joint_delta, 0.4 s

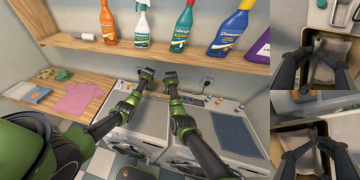R joints -13 48 55 -12 -65 -161, 785 -80 86, 0 0 -100, -100 7 0, 8, tips 0 -12 143, 12 13 145, -12 13 145. L joints -12 48 56 -11 -65 -163, 784 87 86, 0 0 -100, 100 7 0, 8, tips 0 12 143, 12 -13 145, -12 -13 145. Torso joints 600. Base. Camera 114 22 756, 66 19 -73, 27 -96 0

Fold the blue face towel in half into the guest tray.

R500507499501494498523t500487502i500511502m500512502 L501508499501494498522t500513502i500489501m500488501 B500500500
